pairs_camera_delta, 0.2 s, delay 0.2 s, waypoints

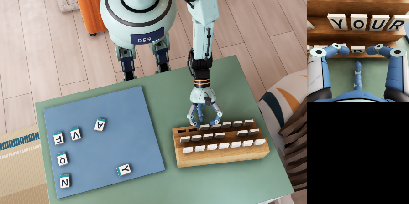R 191 84 1334, 8 96 27, -90 -4 43, 43, tips 0 -31 133, 26 15 133, -24 14 131. Base. Camera 1291, 0 -41 -91

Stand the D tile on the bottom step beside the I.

position x=-1 y=-16 z=-10 rotation rx=-0.6 ry=+0.8 rz=+0.0 grip=+1 thumb thumb_x=+0 thumb_y=+1 thumb_z=+0 index index_x=+0 index_y=+0 index_z=+0 middle middle_x=-1 middle_y=+1 middle_z=+1 | base forward=+0 left=+0 turn_left=+0.0
